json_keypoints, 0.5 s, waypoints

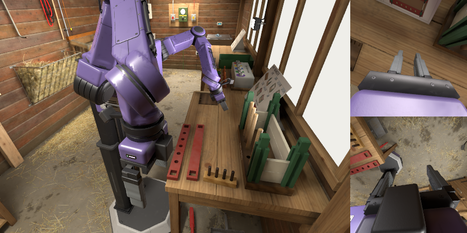R 367 -459 328, 0 0 -100, 0 -100 0, 94. L 450 302 115, 40 30 -87, 38 -91 -14, 32. Base. Camera 505 -680 638, -30 80 -53, 94 34 -2
{"right": {"points": [366.7, -459.0, 447.7, 366.7, -401.8, 327.8, 366.8, -515.8, 327.7]}, "left": {"points": [401.9, 266.2, 219.2, 459.6, 278.6, 111.6, 440.2, 325.8, 118.9]}, "base": [0.0, 0.0, 0.000]}

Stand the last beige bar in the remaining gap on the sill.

{"right": {"points": [366.4, -459.1, 447.6, 366.5, -402.2, 327.6, 366.6, -516.2, 327.7]}, "left": {"points": [374.7, 498.4, 210.1, 380.4, 488.1, 88.0, 371.4, 538.5, 94.2]}}
